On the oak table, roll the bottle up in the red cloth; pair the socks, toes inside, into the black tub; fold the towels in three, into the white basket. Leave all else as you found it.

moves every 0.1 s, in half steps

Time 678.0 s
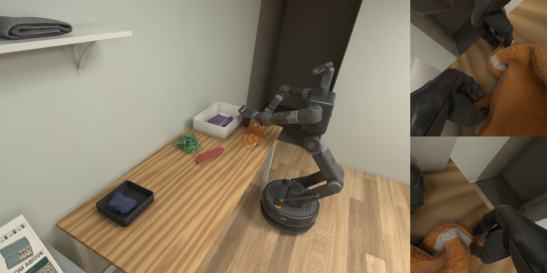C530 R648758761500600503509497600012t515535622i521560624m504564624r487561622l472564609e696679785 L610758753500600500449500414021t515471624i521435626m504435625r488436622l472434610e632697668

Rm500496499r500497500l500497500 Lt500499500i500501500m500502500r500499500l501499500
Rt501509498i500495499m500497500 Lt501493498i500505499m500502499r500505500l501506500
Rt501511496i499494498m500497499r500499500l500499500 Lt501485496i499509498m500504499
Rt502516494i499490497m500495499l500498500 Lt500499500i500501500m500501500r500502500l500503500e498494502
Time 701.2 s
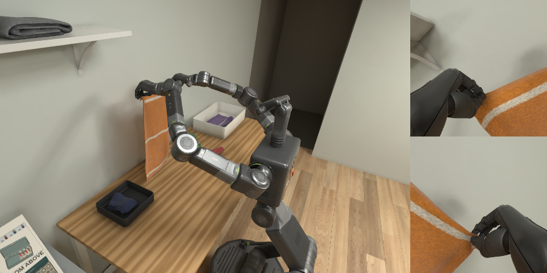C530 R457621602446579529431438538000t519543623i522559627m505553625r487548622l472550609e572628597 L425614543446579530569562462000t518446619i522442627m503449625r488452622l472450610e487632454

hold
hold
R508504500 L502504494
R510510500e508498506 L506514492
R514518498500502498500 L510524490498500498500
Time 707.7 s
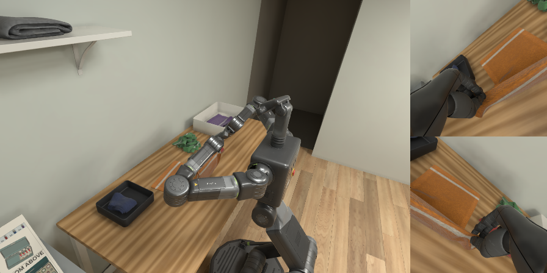C530 R531702561506600496413507548000t519543623i522558627m505552624r487548622l472550609e595647616 L500697502506600497587493452000t518446619i522442627m503449625r488453622l472450610e482660422

R496418504508500514500e516456492 L494418502506500514500
R496422504508500512500 L494420502506500514500
R496430504506500512500 L494430500506500512500e508456496
R496440504506500510500 L494440500506500510500e512454490
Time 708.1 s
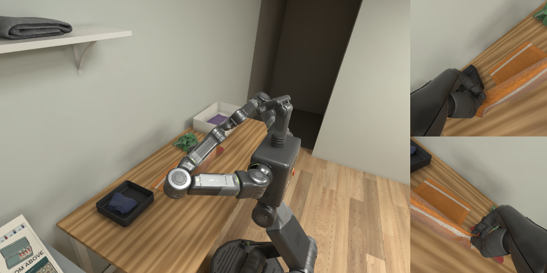C530 R529688562497600501412497548000t519543623i522558627m505553624r487548622l472550609e598640615 L499683503498600501587503451000t518446619i522442627m503449625r488453622l472450610e483651423

R498454504 L496456498504500508500e512460488
R500470502504502504500 L498470498
R504492500500502500500 L502492496498498500500
R508512498498500496500 L506512496496498494500
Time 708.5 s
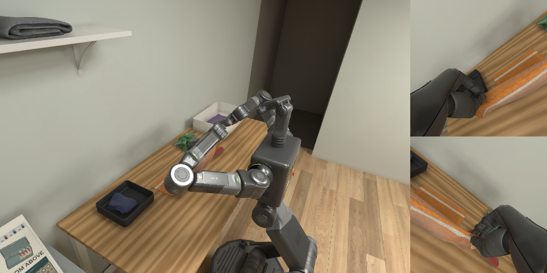C530 R529682562494600503413493548000t519543623i522558627m505553624r487548622l472550609e599637614 L498677503494600503587507452000t518446619i522442627m503449625r488453622l472450610e484646422

R512534496494500488500 L510532492494500490500
R516548494492500484500 L514548490492500486500
R520560492492500480500 L518560488490500482500
R522566490490500480500 L520566488488500478500
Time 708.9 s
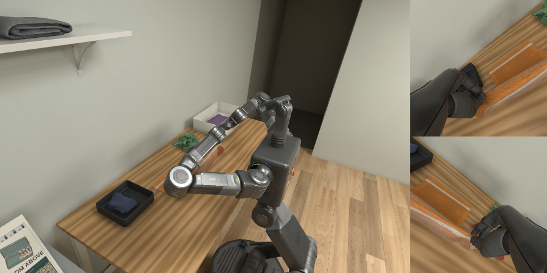C530 R531690561503600498412503548000t519543623i522558627m505553624r487548622l472550609e597641615 L501685502503600499587497452000t518446619i522442627m503449625r488453622l472450610e483650422

R522568490490500480500 L520566488488500478500
R520566492490500480500e490524502 L518566488488500480500
R518562494492500480500 L516562490490500482500
R516558494492500482500 L514560490490500484500
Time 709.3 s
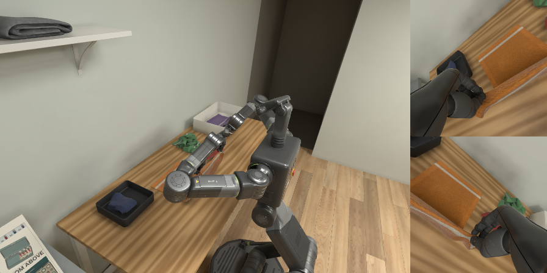C530 R535702559515598491414518547000t519543623i522558627m505552624r487548622l472550609e595646616 L504697500516598491586482452000t518446619i522442627m503449625r488453622l472450610e482656422

R514558494492500482500 L512558490490500484500
R514558494492500484500 L512560492490500484500
R514558496492500484500 L512558492492500484500e500526496
R512554496492500484500 L510554492492500486500
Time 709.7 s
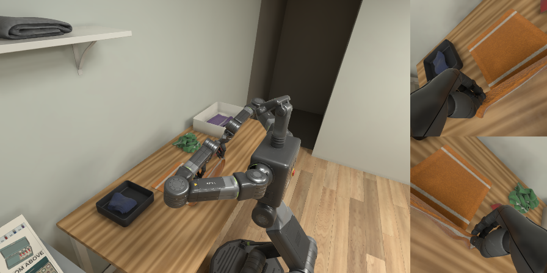C530 R538713557525596486416529546000t519543623i522558627m505552624r487548622l472550609e593652617 L507709498526596486584470454000t518446619i522442627m503449625r488453622l472450610e482662422

R512548496494500486500 L510546492492500488500
R510540496496500488500 L508538494494500490500
R508524498 L506522496
L504510496498500496500
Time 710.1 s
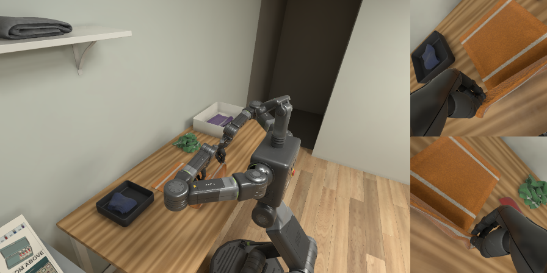C530 R539721556533593482419537545000t519543623i522558627m505552624r487548622l472550609e592656617 L508716498532593482581463455000t518446619i522442627m503449625r488453622l472450610e482666422

hold
L502500496
hold
hold
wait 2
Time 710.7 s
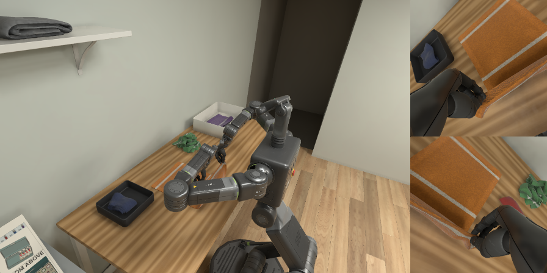C530 R539721556532593482419537545000t519543623i522558627m505552624r487548622l472550609e592656617 L508716498533593482581462455000t518446619i522442627m503449625r488453622l472450610e482666422

hold
R502508502 L498508498
R500520504498500498500 L494520500
R498532504498500496500 L490532502498500498500
R496538504 L488536504498500496500
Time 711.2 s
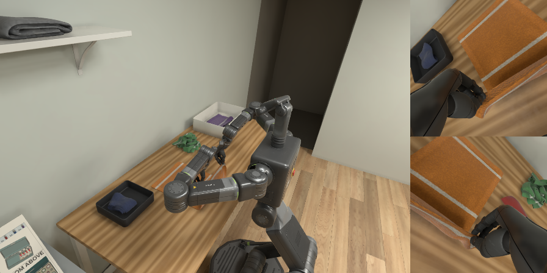C530 R539724557533592481419538544000t519543623i522558627m505552624r487548622l472550609e592658617 L507720498533593482581462455000t518446619i522442627m503449625r488453622l472450610e482668422

R494538504500500496500 L486538506496500496500
R494536506498500496500e494514498 L484536506
R490530508498500496500e494510498 L482532508498500498500
R488526510498500496500e494510498 L478528510498500498500
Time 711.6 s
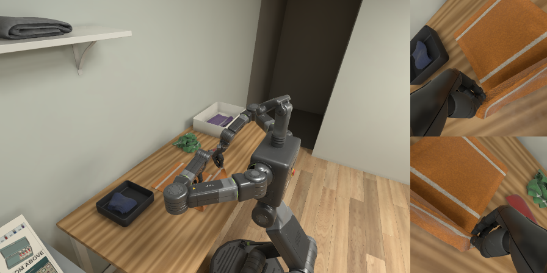C530 R537731557535591480420540544000t519543623i522558627m505552624r487548622l472550609e590661617 L504726500535591480580460456000t518446619i522442627m503449625r488453622l472450610e482671423

R482524512e490512496 L472526513498500496500
R478520514500500496500 L468522515498500496500
R472518517500500496500 L464520517498500496500
R468516519498500496500 L464520517
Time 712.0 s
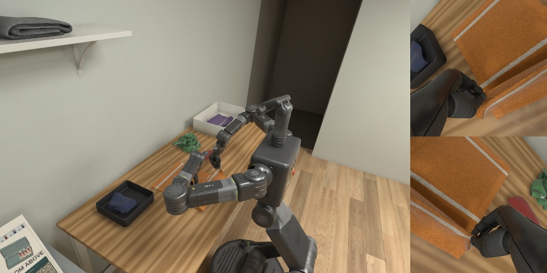C530 R533735560538590479421543543000t519543623i522558627m505552624r487548622l472550609e588663616 L498731503538590479579457456000t518446619i522442627m503449625r488453622l472450610e482674424

R468516521498500496500 L462520519496500498500
R468516521498500496500 L462520517496500498500
R470518519498500496500 L464520517498500496500
R472520517498500496500 L466522515498500496500
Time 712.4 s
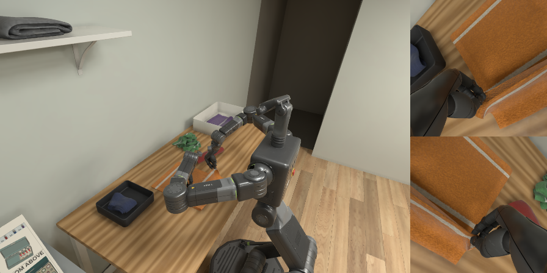C530 R526739564540589477422546543000t519543623i522558627m505552624r487548622l472550609e585665615 L491735507540589478578454457000t518446619i522442627m503449625r488453622l472450610e481676428

R476522515500500496500 L468524515
R478524514500500496500 L470528513496498498500
R478524514500500496500 L472532513498498496500
R478526514498500496500 L472534513498500496500e498510522
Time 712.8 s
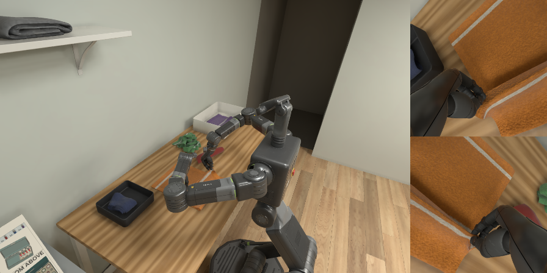C530 R521743566542588477423548542000t519543623i522558627m505552624r487548622l472550609e582668613 L485741510543587477577451458000t518446619i522442627m503449625r488453622l472450610e481678431

R478528514498500496500 L472536513498500496500
R480528514498500496500e482512490 L474536513496500496500
R482526512498500496500e482508490 L476534511
R484524512498502496500 L478532510498500498500
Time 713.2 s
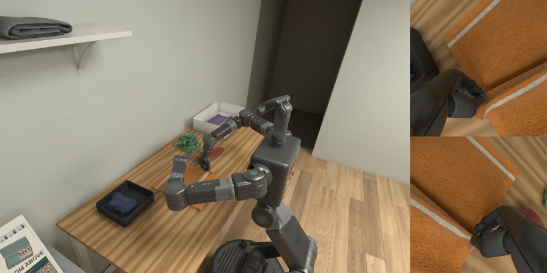C530 R517749569544586475424551541000t519542623i522558627m505552624r487548622l472550609e578670612 L481747513545586475575448459000t518446619i522442627m503449625r488453622l472450610e481681436

R486522510500500496500 L480526506498500498500
R490518508500500496500 L484522504
R496510506 L490514502
hold
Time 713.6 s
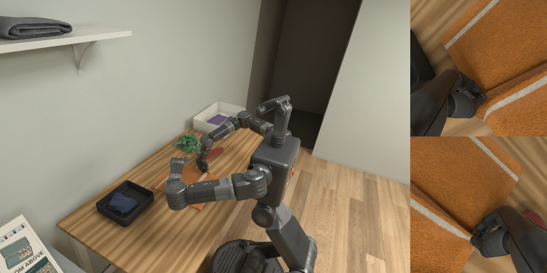C530 R514752570546585474426553541000t519542623i522558627m505552624r487548622l472550609e576672610 L477752515546585475574447459000t518446619i522442627m503449625r488453622l472450610e481683439

R502498502
hold
hold
hold
R504496500504500508500 L502496496502500508500
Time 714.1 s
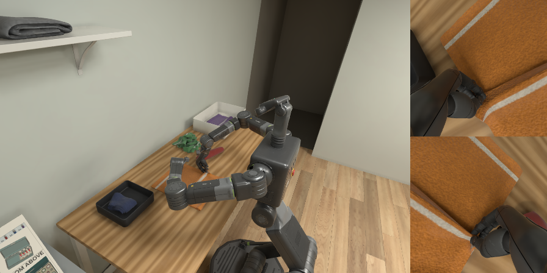C530 R514753570546585474425553541000t519542623i522558627m505552624r487548622l472550609e576672610 L477752515546585475574447459000t518446619i522442627m503449625r488453622l472450610e481683439

R506494500508500516500 L502496496508500516500
R508492500515500524500 L504494494513500524500
R508490500517500528500 L506494492515500528500
R508490498519500530500 L506492494515500532500
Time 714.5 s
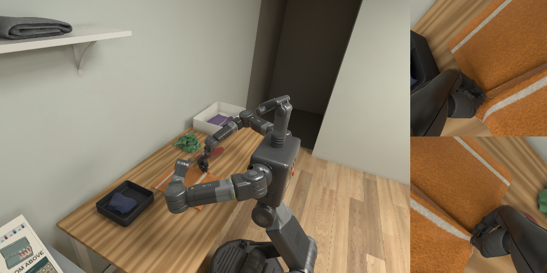C530 R514752570532593482418537545000t519543623i522558627m505552624r487548622l472550609e579671612 L477752515532593482581463455000t518446619i522442627m503449625r488453622l472450610e481683434

R508490498519500532500 L504492494517498534500
R508490498519500532500 L504492494517498534500e503498472
R508490500517500530500 L506494494517500530500
R508492500515502526500e514504506 L506496494513500526500
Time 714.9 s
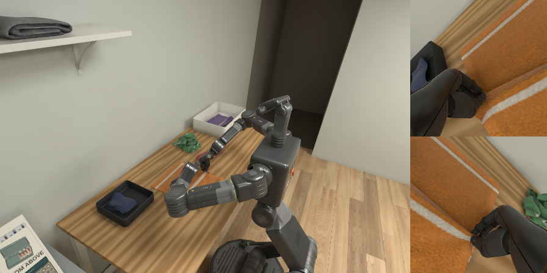C530 R514750570513599493413514547000t519543623i522558627m505552624r487548622l472550609e584672614 L477751515513599493586485452000t518446619i523442627m503449625r488453622l472450610e482683429

R506494500510502520500 L504496496510500520500
L502498496
R504498502502500504500
hold
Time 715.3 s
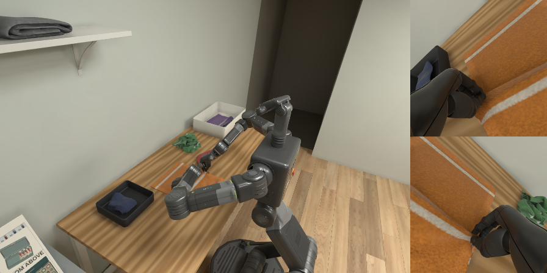C530 R514750570506600496413507548000t519543623i522558627m505553624r487548622l472550609e585673614 L477751515506600497587493451000t518446619i523442627m503449625r488453622l472450610e483684427

hold
hold
R504498500502500502500t502534480i497473487m500491495 L502496496500500502500t502478486i497526488m501508495r500499500
R504496500504500504500t499519491i498483493m499496498r500504500l500504500 L502496496502500506500t500492496i497517493m501503498r500496500l500496500
R504496500504502506500t497498499i499497497m499505500r500508500l500509500 Lt498513504i499502498m501493500r500492500l499488501
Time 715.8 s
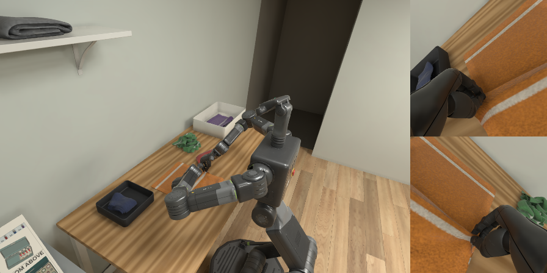C530 R514750570505600497412505548000t519543623i522558627m505553624r487549622l472551609e585673614 L478750515505600497587494451000t517446619i521442627m503449625r488451622l472449610e483684427

Rt496494501i499498498m499504501r500508500l500508500 L500498496502498506500t498516506i500502499m501494501r500492500l500494500
R502498502502500504500t496487502i499504498m500510501r500508499l500508500 L500498496502498506500t496524506i500497499m500488501r500489500l500490500
R502498500502500504500t496490502i499501499m500506501r500505500 Lt498513503i500499500m500496501r500495500l501497499
R502498498502500504500t498489501i499507500m500510501r500509500l500507500 L502498500502500504500t500510500i500493500m500493500r500492500l501494499
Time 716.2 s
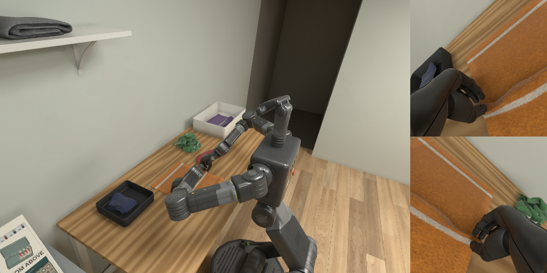C530 R514750571502600499413502548013t515533624i521561625m504561625r487559621l472561609e586674615 L477750514502600499588498452012t515467625i521440626m504439625r488440622l472438610e483685426

R502496498502500504500t500497500i500502500m500502500r500505501l500504500 Lt500500499i500499500m500500499r500499500l501499500
R500496500t501494500i500507500m500506500r500508500l500508500 Lt500505500i500494500m500495500r500494500l500493500
R498492500t501499500i500502500m500501500r500503500l500504500 L500492500t500501500i500498500m500499500r500498500l500497500
R492474504t500494500i500507500m500506500r500507500l500508500 L496472504t500507500i500493500m500493500r500493500l500492500
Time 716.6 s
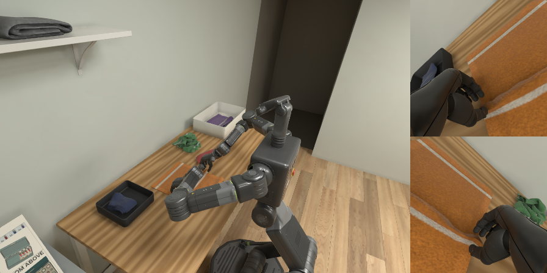C530 R514749571500600500413500548025t515527625i521566625m504567625r487567622l472568609e586674615 L477750514501600499588499452020t515470625i521436626m504436625r488436622l472433609e483685426

R484452506t500498500i500502500m500502500r500502500l500503500 L490450508t500502500i500499500m500498500r500498500l500499500
R474438513t500494500i500506500m500506500r500506500l500507500 L484436512t500507500i500494500m500494500r500494500l500494500
R466440515t500498500i500502500m500502500r500502500l500501500e490460498 L476438517t500502500i500499500m500499500r500499500l500499500
R454460521t500496500i500504500m500504500r500504500l500504500 L468460521t500506500i500493500m500494500r500494500l500493500
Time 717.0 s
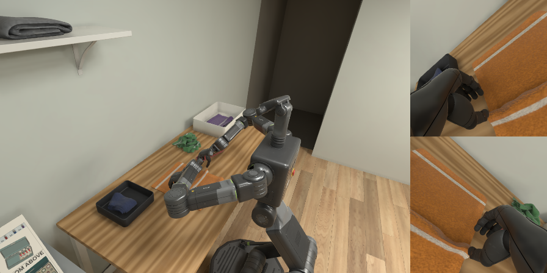C530 R510740573500600500413500548034t515522625i521571625m504571625r487572622l472574610e585669615 L474740517500600500588499452030t515476624i521431626m504431625r487430622l472428609e482680427

R447484525t500498500i500502500m500501500l500501500 L461484525t500501500i500499500m500499500r500499500l500499500e494488520
R437500531t500497500i500503500m500502500r500503500l500503500 L449500529t500504500i500496500m500495500r500495500l500496500e495492524
R431506536m500502500 L441504533502500502500t501502500i500499500m500498500r500498500l500499500e495494530
R427508538 L439506535t501503500i500497500m500497500r500497500l500497500
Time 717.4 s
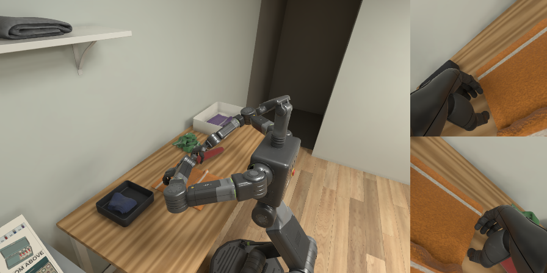C530 R498739579501600500413501548039t515520625i521574625m504573625r487575622l472576610e580667613 L465739522501600500588499452037t515479624i521427626m504427625r487426622l472425609e481679432

R431506536 L441504535
R439504531 L447504531t500502500
R451502525 L459504525m500499500
R470500517 L474500515
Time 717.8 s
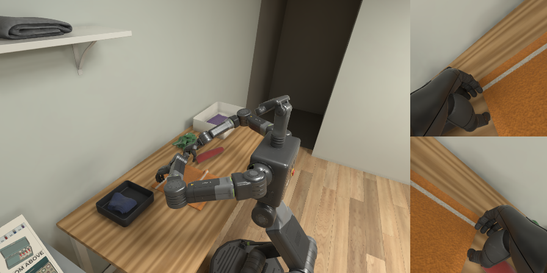C530 R485740585501600500412501548040t515519624i521574625m504575625r487575622l472577610e574669609 L454740529500600500588500452040t515481624i521426626m504426625r487425622l472423609e481679438

hold
hold
hold
hold
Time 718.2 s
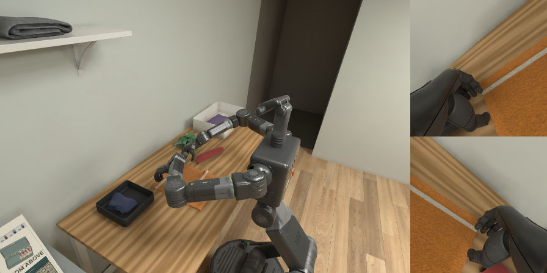C530 R484740586500600500412500548040t515519624i521574625m504575625r487575622l472577610e574669609 L453740529500600500588500452041t515481624i521426626m504425625r487425622l472423609e481679439

R510500498500494504500t500498500i500501500m500501500r500501500l500501500 L506500492502506502500t500501500i500499500m500499500r500499500l500498500
R518502496500488510500i500502500m500502500r500502500l500502500e526498515 L514502486506512504500t500502500i500498500m500498500r500498500
R528502493500484514500 L520502480510518508500
R534500493500480516500t501498500i500502500m500502500r500502500l500502500 L526502477512520510500t500502500i500498500m500498500r500498500l500498500
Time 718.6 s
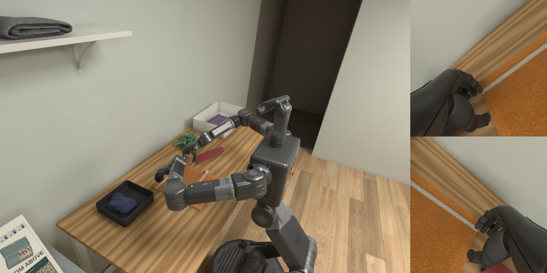C530 R486741585495600500410496543044t514518624i521576625m504576626r487577622l472578610e578669611 L454741528498600504584504446044t515483624i521424626m504423625r487424622l472422609e481680434

R538502491500478516500 L525502473514522510500m500499500
R540504493500476518500t500498500i500502500m500502500r500502500l500502500 L527504471516524510500t500502500i500498500m500499500r500498500l500498500
R542506491500474520500 L529506467518526510500m500499500
R546506491500472522500t500498500i500502500m500502500r500502500l501502500 L531506467518528512500t500502500i500498500m500498500r500498500l500498500e520504430
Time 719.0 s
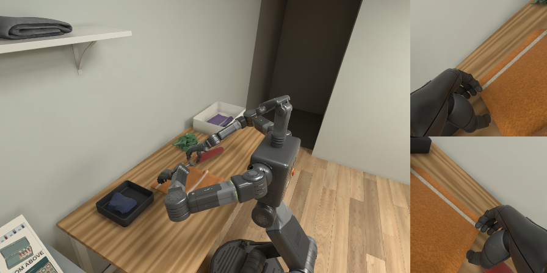C530 R493742584484599499405485528047t515516625i521578625m504578626r487578622l472580610e589672616 L459742523492599515574515435047t515484624i521422626m504422625r487422622l472420610e484682422

R548506491500470522500 L533504465518530512500
R550504491500468522500t500498500i500502500r500502500l500502500 L533504463518532514500t500502500i500498500m500498500r500498500l500498500
R550506491501468524500 L533506461520532514500
R550506489499468524500t500498500m500502500r500502500 L533506463520532514500t500502500i500498500r500498500
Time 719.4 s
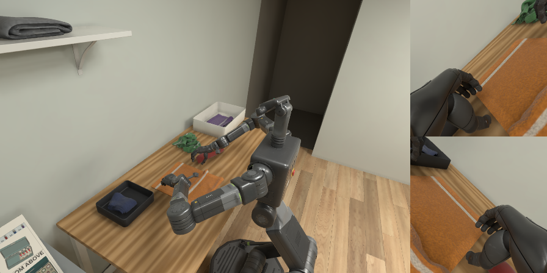C530 R501743582469595495405470508051t515514625i521580625m504579626r487580622l472582610e604676619 L465743516488595529558530424051t515486624i521420626m504420625r487420622l472417610e489683408

R550508491499468524500i500501500l500501500 L533506463520532512500m500499500
R548506493501468524500t500498500i500502500r500502500l500502500 L533506465520532512500t500502500i500498500m500498500r500498500l500498500
R548506493500470522500 L531506465520530512500
R546506491500470522500t500498500i500502500m500502500l500502500 L531508465518530512500t500502500m500498500r500498500
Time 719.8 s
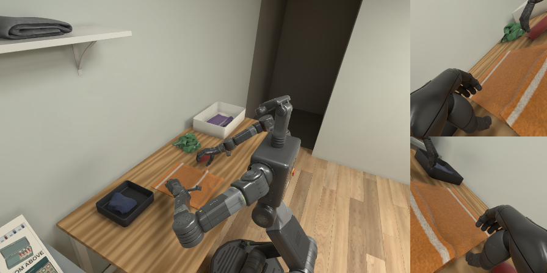C530 R510744580457589487411455489054t515512625i521581625m504581626r487582622l472584610e618682619 L471744510488589544538545419054t515488624i521418626m504418625r487418622l472416610e496686397

R544506491498472520500r500501500 L529506467516528512500
R540508493500474520500t500498500i500502500r500502500 L527506469516526512500i500498500r500498500l501499500
R536506495500476518500i500501500 L523506473516524510500t500501500m500499500
R534506495500478516500t500498500i500502500m500502500r500502500l500501500 L519506474514522508500t500502500m500498500l500498500
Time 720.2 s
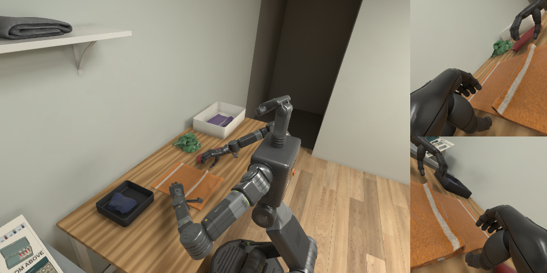C530 R517745578449583479421444473058t515511625i521583625m504583626r487584622l472586610e630691616 L476745505490583555520556419057t515489624i521417626m504417625r487416622l473414610e504691389

R528504497498480514500 L518504480512520508500
R522504498500484512500 L516504484510516506500
R514502498 L510502490506510504500
hold
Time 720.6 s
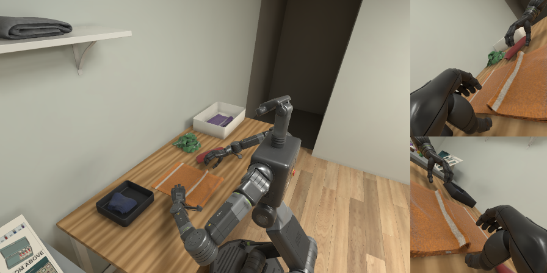C530 R522746577445579474429439465060t515509625i521584625m503585626r487585622l472587610e636695613 L480746502494579561508562422059t515491624i521416626m504416625r487416622l472413609e508693387

hold
hold
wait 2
L500500502
R498500502
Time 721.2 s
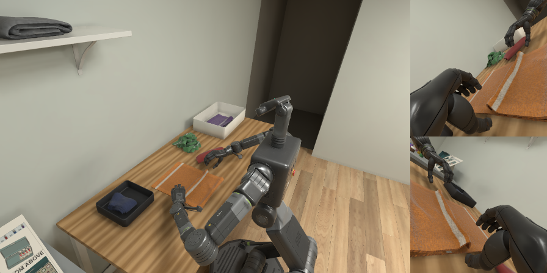C530 R522746577445579473429439465060t515509625i521584625m503585626r487585622l472587610e636695613 L479746502494579561508562422060t515491624i521416626m504416625r487416622l472413610e508693387

L498500502
hold
hold
hold
R496504496 L494494510
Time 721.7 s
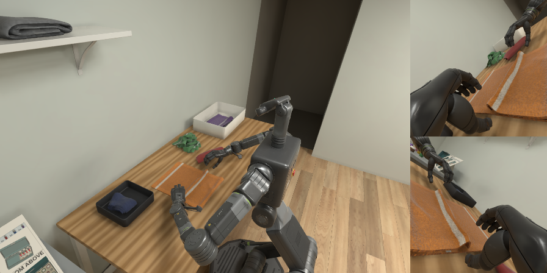C530 R522746578445579473429439465060t515509625i521584625m503585626r487585622l472587610e636695613 L479746502494579561508562422060t515491624i521416626m504416625r487416622l472413610e507694387

R490512494 L486490522
R484520492 L477486533
R480522490 L473484537
R480518490 L475486539
